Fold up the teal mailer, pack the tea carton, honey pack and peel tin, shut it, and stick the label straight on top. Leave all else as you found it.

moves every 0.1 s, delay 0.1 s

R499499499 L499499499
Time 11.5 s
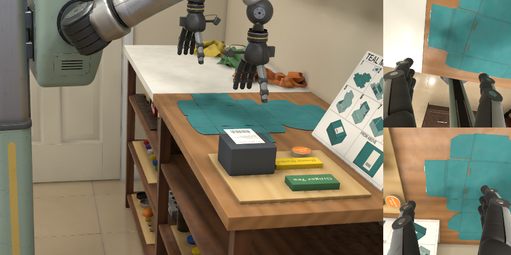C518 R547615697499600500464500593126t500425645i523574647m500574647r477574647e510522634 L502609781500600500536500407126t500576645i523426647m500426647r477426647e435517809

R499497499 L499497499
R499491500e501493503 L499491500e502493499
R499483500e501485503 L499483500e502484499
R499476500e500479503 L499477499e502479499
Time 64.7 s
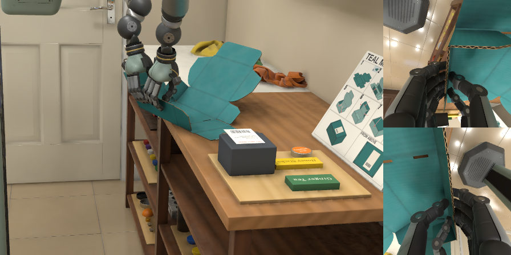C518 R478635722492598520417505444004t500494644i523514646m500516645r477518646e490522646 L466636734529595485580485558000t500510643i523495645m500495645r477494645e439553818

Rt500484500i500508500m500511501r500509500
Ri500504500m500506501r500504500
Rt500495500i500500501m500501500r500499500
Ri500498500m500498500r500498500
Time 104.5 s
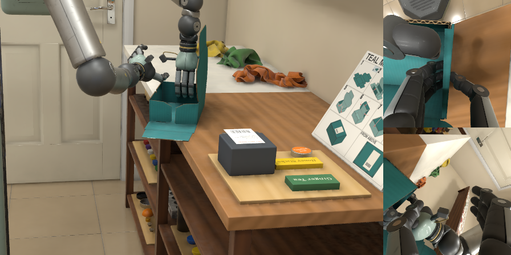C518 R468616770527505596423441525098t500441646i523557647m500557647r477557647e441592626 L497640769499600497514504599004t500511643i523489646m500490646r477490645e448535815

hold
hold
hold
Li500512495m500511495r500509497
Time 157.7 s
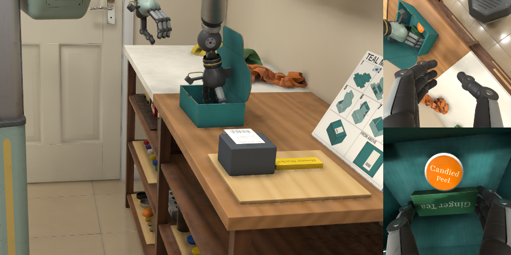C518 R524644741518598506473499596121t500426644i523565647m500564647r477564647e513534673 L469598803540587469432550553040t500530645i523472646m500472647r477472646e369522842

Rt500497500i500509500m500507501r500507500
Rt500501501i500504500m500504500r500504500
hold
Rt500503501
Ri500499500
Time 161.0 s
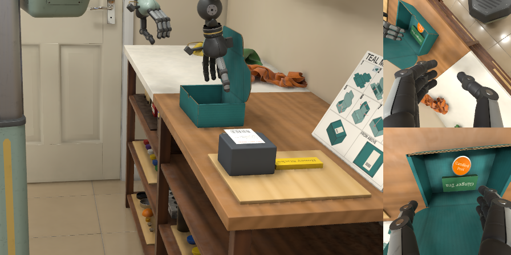C518 R523617725519598507473499596119t500430645i523567647m500567647r477568647e517516652 L469598803540587469432550553040t500530645i523472646m500472647r477472646e369521842

R508497438505500499500t500508500i500489500m500489500r500489500e491501427
R510496440505500498500t500506500i500489500m500489500r500490500e484501428
R515498440505501498500t500506500i500488500m500489500r500489500e476504427
R522499443504501498500t500506500i500489500m500489500r500489500e473505436
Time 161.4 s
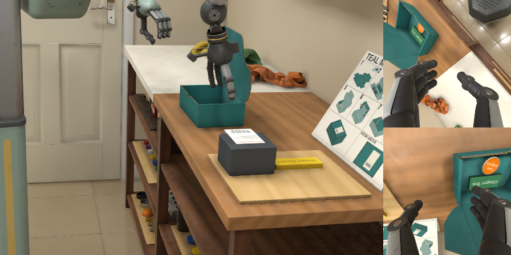C518 R527615697521597514474492596096t500440646i523554647m500554647r477555647e512516619 L469598803540587469432550553040t500530645i523472646m500472647r477472646e369522842

R530501446t500507499i500495500m500496500r500496500e473503450
R535502450501501499500t500508499i500496500m500496500r500496500e476502462
R538502452500501498500t500509500r500497500
R538502453t500500499r500498500
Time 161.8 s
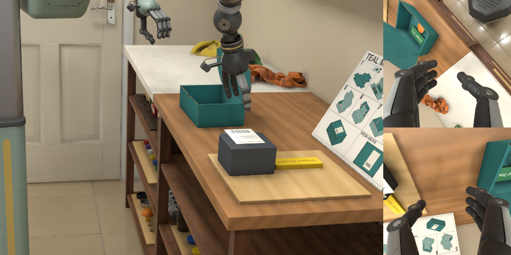C518 R539615673523596517475489596080t500448645i523545647m500545647r477546647e499518596 L469598803540587469432550553040t500530645i523472646m500472647r477472646e369522842

R538502453498501501500t500499500m500499500r500500499
R538501453497501502500t500501500r500499500
R539501453497500502500t500506500
R539501453496500502500t500508500i500497500m500497500r500497500e505498505
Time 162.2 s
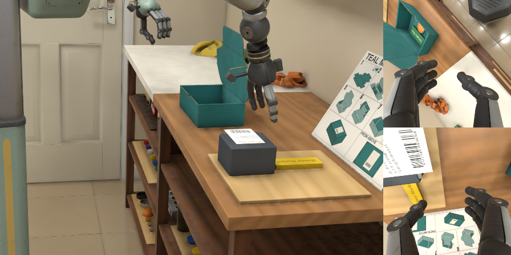C518 R555617652523596515476491597077t500449645i523544647m500544647r477545647e493519589 L469598803540587469432550553040t500530645i523472646m500472647r477472646e369522842

R539501452496501503500t500501500i500499500m500499500r500499500e510496513
R532500461497501502500t500502500
R516499480498500501500i500501500
R503499495
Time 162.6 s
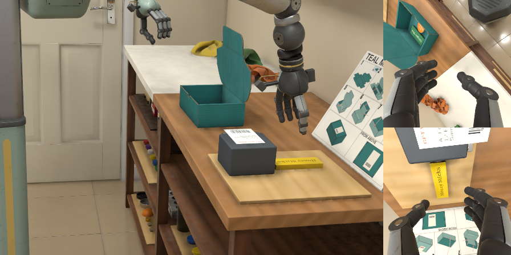C518 R571618631518598511476494597071t500454645i523542647m500543647r477543647e496518592 L469598803539587470432550553040t500530645i523472646m500472647r477472646e369522842

hold
hold
hold
hold
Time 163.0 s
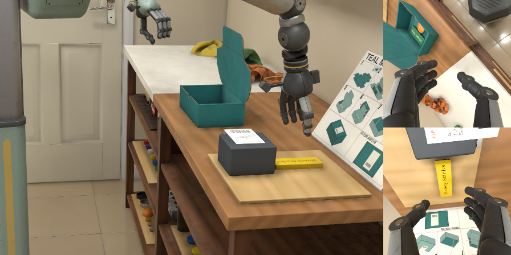C518 R572618630518598510476494597070t500455645i523543647m500543647r477543647e496518593 L469598803540587470432550553040t500530645i523472646m500472647r477472646e369522842

R499499501
hold
hold
R499513500498500503500
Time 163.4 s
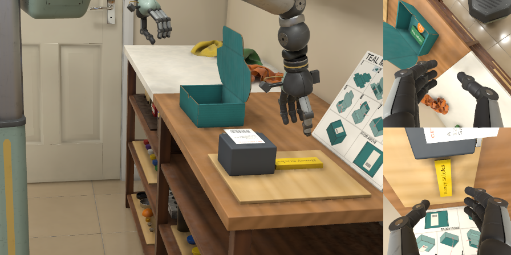C518 R572618630518598510476495597070t500455645i523543647m500543647r477543647e496518593 L469598803540587469432550553040t500530645i523472646m500472647r477472646e369522842

R500528500496500505500
R500534501495500505500
R500533501496500504500
R499533500
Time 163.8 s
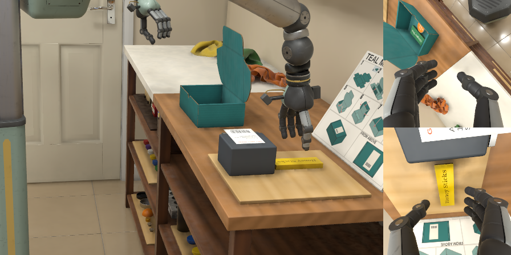C518 R572629630511599505476498597070t500455645i523543647m500543647r477543647e502521600 L469598803539587470432550553040t500530645i523472646m500472647r477472646e369522842

R498531499
R498523499
R499515500
R499510500
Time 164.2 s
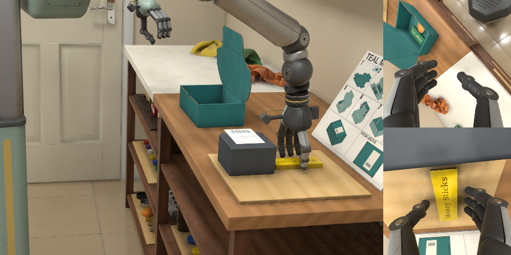C518 R572642630510599504476499597070t500455645i523543647m500543647r477543647e505528606 L469598803540587470432550553040t500530645i523472646m500472647r477472646e369522842

R499506500
R499506500
hold
hold
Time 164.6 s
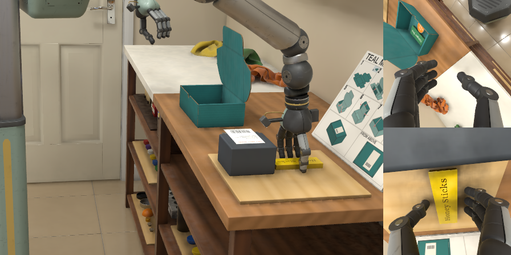C518 R572643630510599505476498597070t500455645i523542646m500543647r477543647e506529607 L469598803540587469432550553040t500530645i523472646m500472647r477472646e369522842

R499501499t500502500i500498501m500498500r500498500
R499498499t500505500i500494501m500495500r500495500e501494501
R499497499t500508500i500491501m500492500r500492500e501494501
Rt500511500i500488501m500489500r500489500e501499501
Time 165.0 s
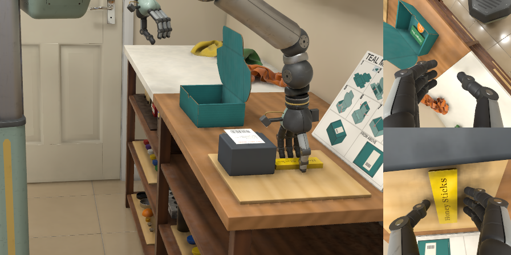C518 R572643630510599504476498597065t500457645i523540646m500540647r477540647e506528607 L469598803539587469432550553040t500530645i523472646m500472647r477472646e369522842

Rt500512500i500488500m500488500r500488500
R499499499t500512500i500488500m500488500r500488500
R499500499t500512500i500488500m500488500r500488500
R499500500t500506500i500498500m500498500r500494500
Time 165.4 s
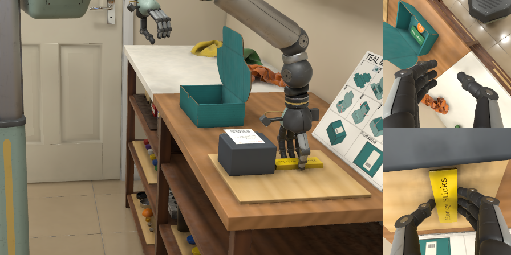C518 R572642630510599504476498597042t500468645i523528647m500528647r477528647e506527607 L469598803540587470432550553040t500530645i523472646m500472647r477472646e369522842

Rt500506498i500498499m500498499r500498499
R499501499t500513496i500495498m500495498r500496498
Rt500517494i500492497m500491497r500493497
Rt500516495r500492498
Rt500516496i500491498r500491498
Rt500516496
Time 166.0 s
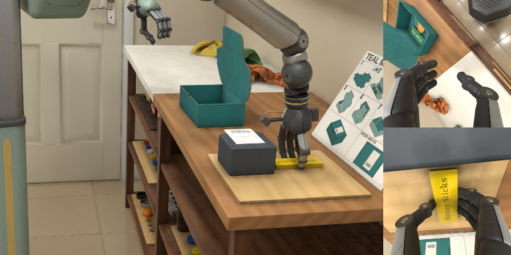C518 R572643630510599504476498597040t500470645i523527646m500527647r477527647e506528607 L469598803540587469432550553040t500530645i523472646m500472647r477472646e369522842

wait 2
R499473500
R497446501500499500500
R492436508502496497500
R484442516503491495500
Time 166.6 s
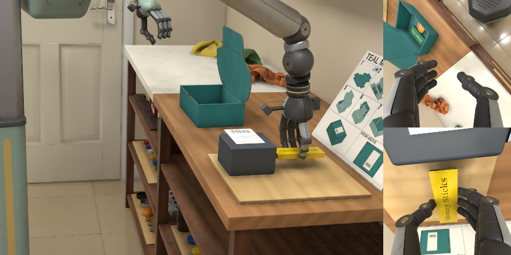C518 R572632630510599504476498597040t500470645i523527646m500527647r477527647e503522602 L470598803539587469432550553040t500530645i523472646m500472647r477472646e369522842

R472462530503483494500
R463483542503476494500e488494486
R460495548503474494500
R459498549503473495500
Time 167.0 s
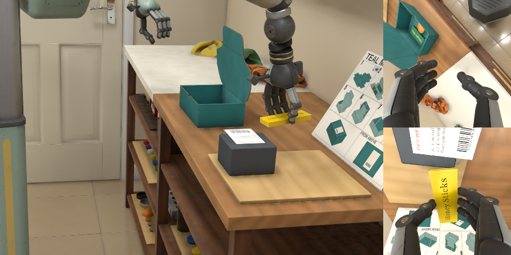C518 R561615643517598512453498588040t500470645i523527646m500527647r477527647e495517591 L469598803540587470432550553040t500530645i523472646m500472647r477472646e369522842

R458500549502473496500
R457499550500473497500
R458499549499473498500e516495521
R459499549498473498500e520493529
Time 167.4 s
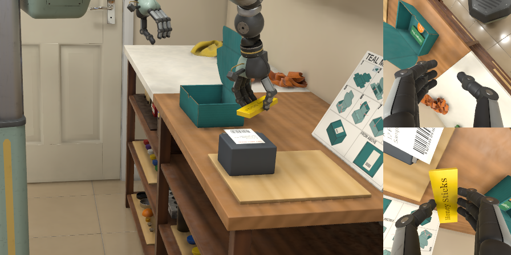C518 R542615669516596521419501558040t500470645i523527646m500527647r477527647e498516594 L469598803539587470432550553040t500530645i523472646m500472647r477472646e369521842

R461500552496473500500e526493541
R465500554494473501500e529493553
R471500558493473501500e529491565
R477501559493473500500e525494572
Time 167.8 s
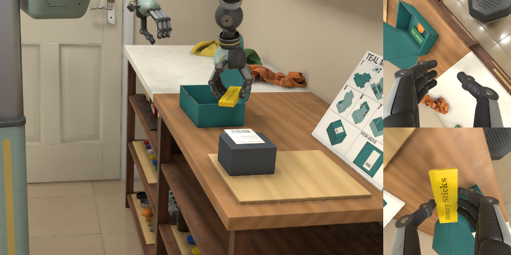C518 R529615689509598520403504525040t500470645i523527646m500527647r477527647e507514609 L469598803540587470432550553040t500530645i523472646m500472647r477472646e369522842

R480501561493473500500e518494578
R481503560494475500500e510494580
R482504559496481499500e503500572
R485506559499488499500
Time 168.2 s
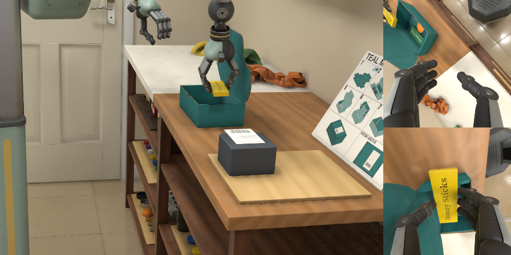C518 R520617716501599511401503484040t500470645i523527646m500527647r477527647e517511642 L469599803539587469432550553040t500530645i523472646m500472647r477472646e369522842

R492524545500494500500
R502539531
R506543513
R505537503
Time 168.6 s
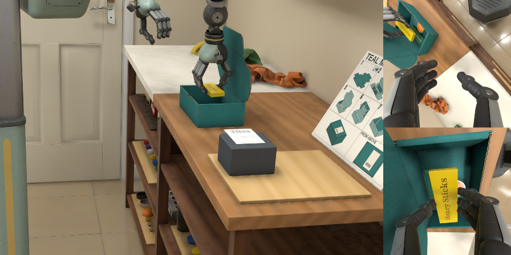C518 R518627738500600510404503473040t500470645i523527646m500527647r477527647e516518665 L469598803540587469432550553040t500530645i523472646m500472647r477472646e369522842

R503527498
R500516497
R499507498
hold
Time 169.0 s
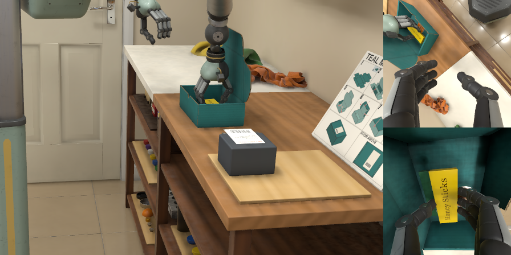C518 R519639739500599510404503473040t500470645i523527646m500527647r477527647e515526668 L469598803540587469432550553040t500530645i523472646m500472647r477472646e369522842

hold
hold
hold
hold
Rt500508498i500495499m500495499r500495499
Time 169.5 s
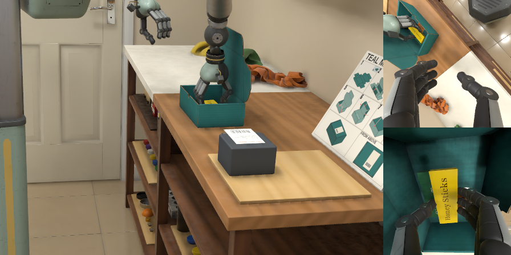C518 R519640739501599511404503473041t500469645i523527647m500527647r477527647e515527668 L469598803540587469432550553040t500530645i523472646m500472647r477472646e369522842

Rt500499500i500499500m500499500r500499500
Ri500501500m500501500r500501500
hold
Rt500500499i500501500m500501500r500501500
Rt500499500i500502500m500501500r500502500
Rt500495500i500506500m500506500r500506500
Rt500493500i500507500m500508500r500507500
Rt500495500i500505500m500506500
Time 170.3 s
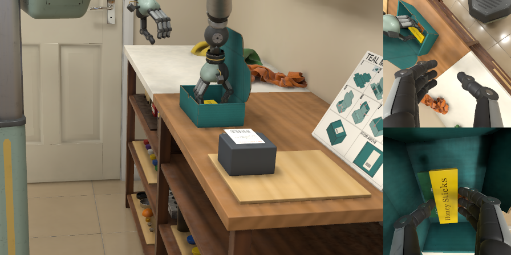C518 R519640739501599511404504473046t500466645i523530647m500530647r477530647e515527668 L469598803540587469432550553040t500530645i523472646m500472647r477472646e369522842

Rr500503500
Rt500498500r500501500
Ri500501500
Rt500498500
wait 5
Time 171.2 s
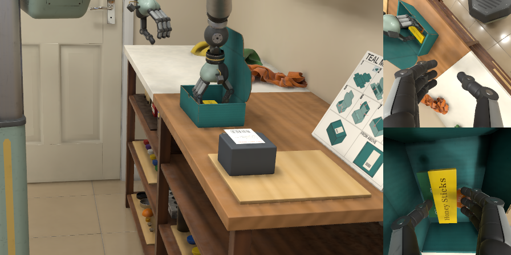C518 R519640739501599511404504473057t500461645i523535647m500536647r477535647e515527668 L469598803540587469432550553040t500530645i523472646m500472647r477472646e369522842

hold
Rt500500501
R499499498
hold
Rt500501500
Rt500502500
Rt500502499
hold
hold
hold
R500499498
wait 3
R497491498
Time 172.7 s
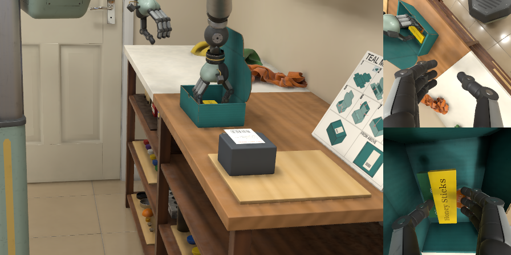C518 R519640738501599511404504473055t500463645i523535647m500536647r477535647e515527668 L469598803540587469432550553040t500530645i523472646m500472647r477472646e369522842

R496481497e502487499
R496478497e502484497 Le502500499
R496478497
R496478498
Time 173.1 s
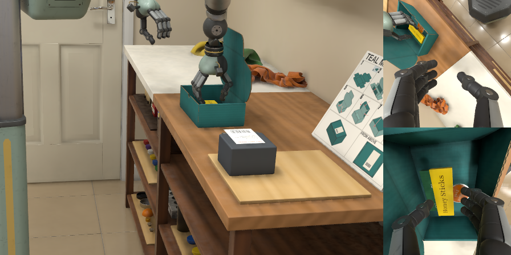C518 R518632738501599511404504473055t500463645i523535647m500536647r477535647e516522666 L469598803540587469432550553040t500530645i523472646m500472647r477472646e369522842

R495479497
R495479496
R496479495500501500500
R495480492501503500500
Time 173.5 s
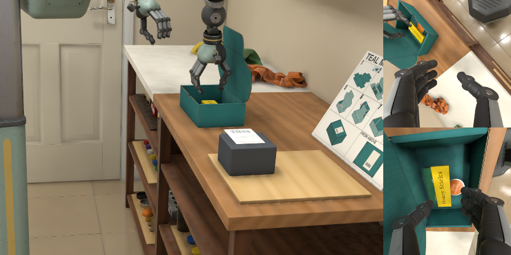C518 R516623737501599511404504473055t500463645i523535647m500536647r477535647e516516664 L469598803540587469432550553040t500530645i523472646m500472647r477472646e369522842

R495480489501508501500
R495482486502519503500
R495484485504530504500e503498476
R495486483505535504500e503500471
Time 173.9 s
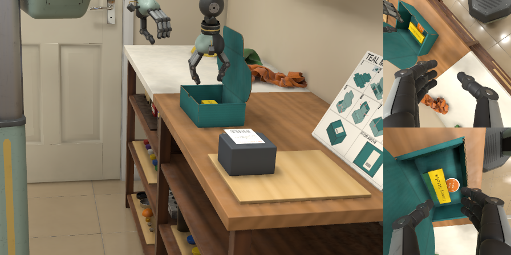C518 R514615733501599513400502494055t500463645i523535647m500536647r477535647e517513657 L469598803540587469432550553040t500530645i523472646m500472647r477472646e369522842

R496487482505536505500e502503470
R495488482505536506500e501504470
R495488481505536507500e499503472
R495489481505535507500e498505471
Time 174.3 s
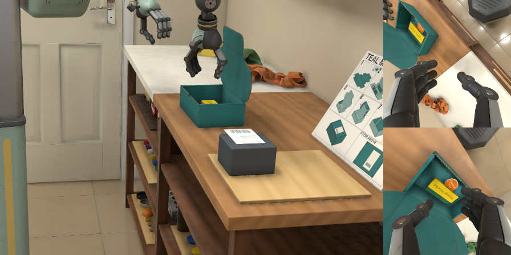C518 R512609726503598520412493547055t500463645i523535647m500536647r477535647e517514644 L469598803540587469432550553040t500530645i523472646m500472647r477472646e369521842

R495488481506535508500e497503468
R495488480506535509500 Le503499501
R495489481505535509500
R495490480505535509500
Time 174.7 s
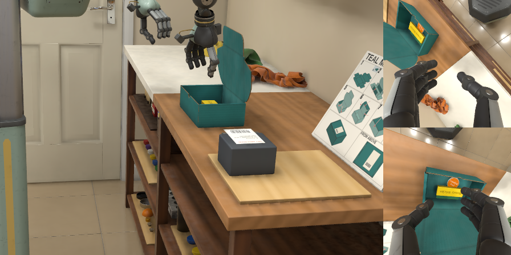C518 R510605718504596526450479584055t500463645i523535647m500536647r477535647e515515629 L469599803539587469432550553040t500530645i523472646m500472647r477472646e369521842

R496487482506535510500e492498471
R495488481506535511500 Le503500501
R495489483506532510500
R497494489503519507500
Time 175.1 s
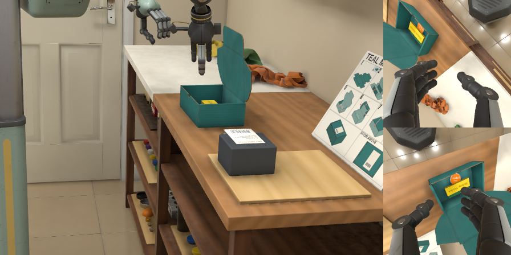C518 R508600710506594532504467594055t500463645i523535647m500536647r477535647e511516616 L469599803540587469432550553040t500530645i523472646m500472647r477472646e369521842

R499497496501506503500
R499500499500501500500
R499500500
hold
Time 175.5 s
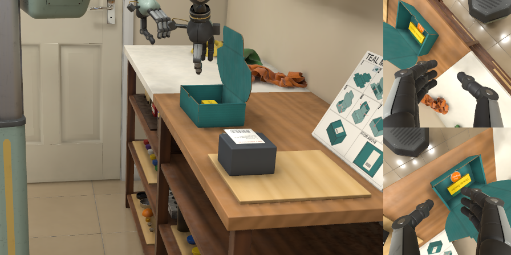C518 R507599708506594534516466593055t500463645i523535647m500536647r477535647e509516612 L469598803540587469432550553040t500530645i523472646m500472647r477472646e369521842

hold
hold
B499501495
B495506481
B489511463
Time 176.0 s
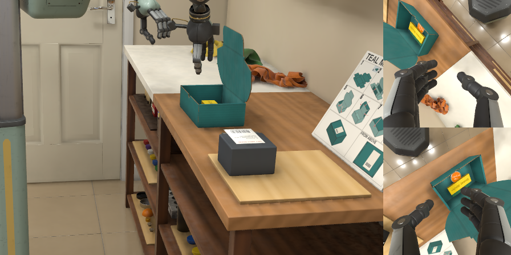C518 R507599708506594533516466593055t500463645i523535647m500536647r477535647e508516612 L469598803539587469432550554040t500530645i523472646m500472647r477472646e370521843

B486515452
B485516450
B488513459
B493507476
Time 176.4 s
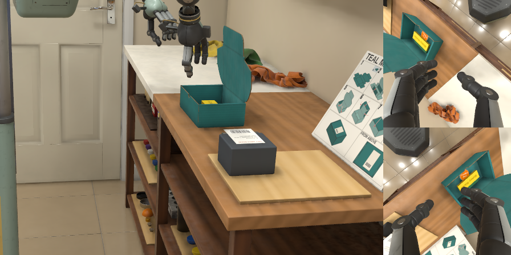C518 R500598695511594532528466590055t500463645i523535647m500536647r477535647e489516600 L475598794535587464440550562040t500530645i523472646m500472647r477472646e382521847

hold
hold
hold
hold
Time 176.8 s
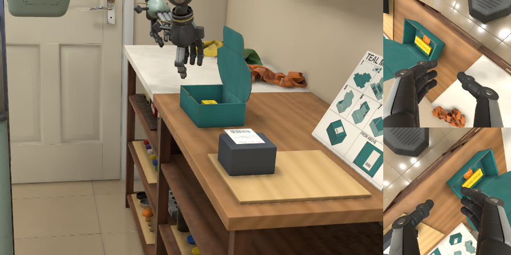C518 R498599692512594532532466589055t500463645i523535647m500536647r477535647e483516597 L477599792533587463442550565040t500530645i523472646m500472647r477472646e386521848

hold
hold
hold
hold
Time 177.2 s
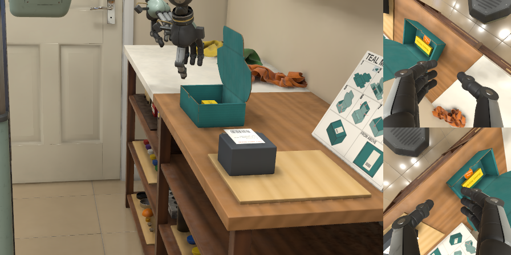C518 R498598692512594532532466589055t500463645i523535647m500536647r477535647e483516596 L477598791534587463442550565040t500530645i523472646m500472647r477472646e386521848

hold
hold
R508495499498486496500t500503500i500497500m500496500r500496500 L507494497506512496500t500497500i500503500m500503500r500503500
R517491498495471491500t500507500i500493500m500493500r500493500 L515490496513525493500t500495500i500505500m500505500r500505500
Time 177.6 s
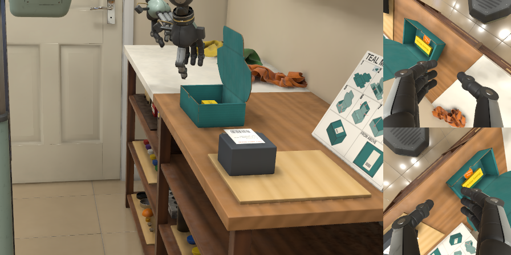C518 R498599692512594532532466589055t500463645i523535647m500536647r477535647e483516597 L477598791533587463442550565040t500530645i523472646m500472647r477472646e386521848

R522489498495466490500t500510500i500490500m500490500r500490500 L520488495515529492500
R523490498495466490500t500502500i500499500m500499500r500499500 L521489495514529493500t500495499
R522490498495466490500t500508499i500496499m500496499r500496499e504488509 L519489495513530494500t500499500i500501500m500501500r500501500
R520490499495466490500t500501500i500499500m500498500r500498500 L518488495513530493500t500497500i500501500m500502500r500501500
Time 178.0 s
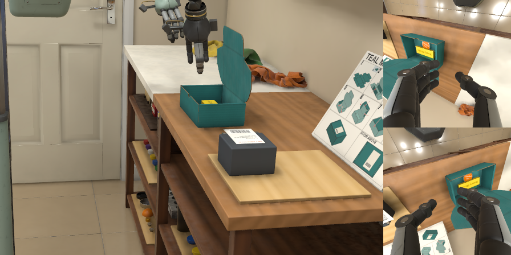C518 R508594691510595530476473593042t500470645i523529647m500529647r477529647e484512599 L487594789529590467486538592030t500525644i523477646m500477647r477477646e402519846

R520489499495466491500t500504500i500495500m500495500r500495500 L518489495513530493500t500500501m500501500e531487492
R520490499495466491500t500503500m500495500r500496500 L518489495513530494500m500500501
R521490499496466491500i500499500m500498500r500498500 L519489495512530494500m500499500
R521490499496466492500t500513496i500494498m500494498r500494498 L519490494512530495500
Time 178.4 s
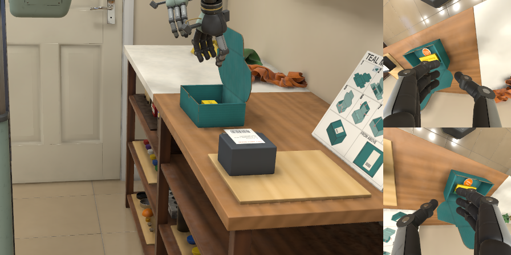C518 R517590690508596527435484574034t500473645i523525646m500525647r477525647e486509602 L494590788525593472527521594029t500524645i523477646m500478647r477477646e411514843

R522490500496465491500t500501500i500498500m500499500r500499500e506488516 L520491494512531495500
R521492502496465491500t500504500i500497500m500497500r500497500e506487516 L520493494511532496500
R520493506497465492500t500496502i500501501m500501501r500501501e507488520 L520495494510532496500
R520495509497465492500 L520497494510531496500
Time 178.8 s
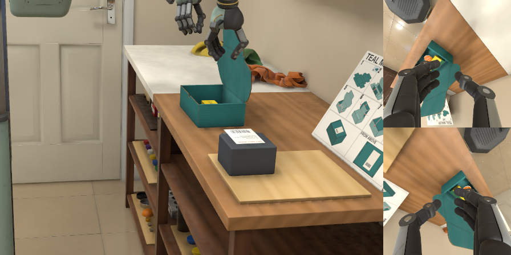C518 R526587690506597525405497531026t500478644i523522646m500522646r477522646e488504607 L503587785519595477568504573030t500524645i523477646m500477647r477478646e424509836

R519497512497465492500 L520499494510532497500
R516500515497468493500m500501500 L520500493508530497500
R515502517498480495500 L520501493505518498500
R513503518499493498500 L519503493502506499500
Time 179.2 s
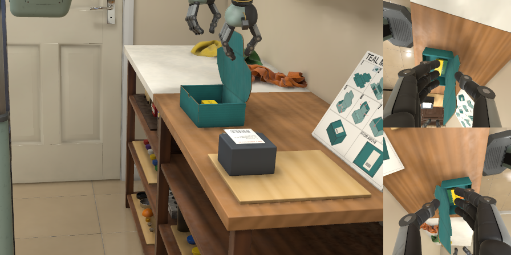C518 R536586696503597523403508476029t500476645i523523646m500522647r477522647e493500621 L513586782514597482595492530030t500525645i523478646m500477647r477478646e438505825

R512503518 L519504493
R511503517 L518503494
R506502510 L510501496
R501500503
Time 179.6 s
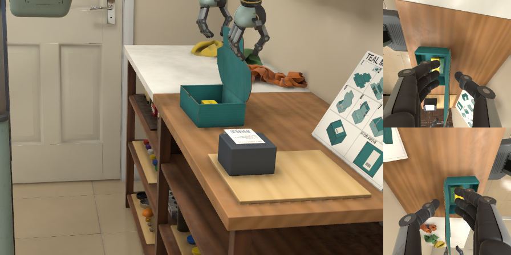C518 R542588703503597522404509474029t500476645i523523646m500523647r477522647e495501628 L521588779514597482596491528030t500524645i523478646m500477647r477478646e443505820

hold
hold
hold
hold
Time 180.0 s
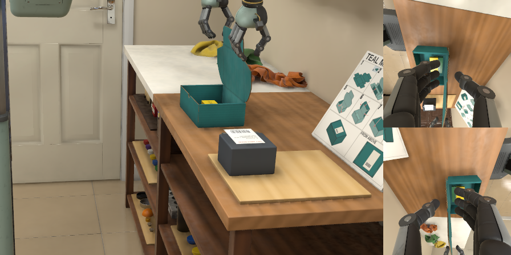C518 R542588704503597522404509474029t500476645i523523646m500523647r477522647e495501629 L522588779514597482596491528030t500525645i523478646m500477647r477478646e444505820

R500500500 L500500500
L500500500
hold
R498499500
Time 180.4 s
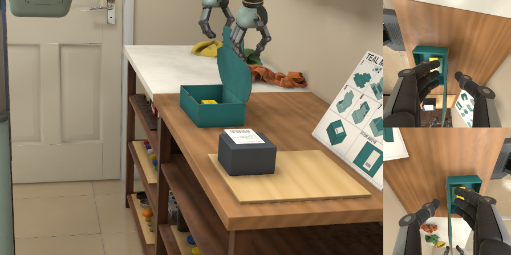C518 R543588704503597522404509474029t500476645i523523646m500523647r477522647e495501630 L522588779514597482596491528030t500525645i523478646m500477647r477478646e444505820

hold
L499499500
R499504501 L500505499
R499513504 L501514498
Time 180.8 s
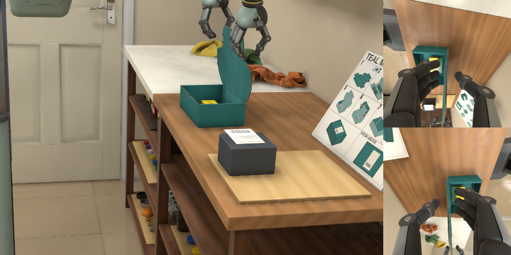C518 R543588704503597522404509474029t500476645i523523646m500523647r477522647e495501630 L522588779514597482596491528030t500525645i523478646m500477647r477478646e444505820

R499520505 L502520497500499500500
R500522505 L503521497
R500521506t500503500i500497500m500496500r500497500 L502521497t500496500i500503500m500503500r500503500
R499521505500501500500t500505500i500496500m500495500r500495500 L502521496t500494500i500504500m500505500r500504500
